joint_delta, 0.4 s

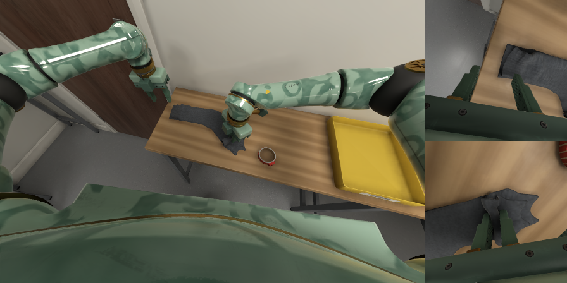R joints 91 17 -109 102 -126 85 -63, 412 -36 16, 0 0 -100, -81 -59 0, 14. L joints 82 49 -82 94 113 -100 75, 517 260 82, 1 -8 -100, 0 -100 8, 54. Torso joints 310. Base. Camera 139 8 505, 45 6 -89, 13 -99 0

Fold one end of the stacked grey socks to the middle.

R497489502475507497486493 L500499500499501500499500 B500500500
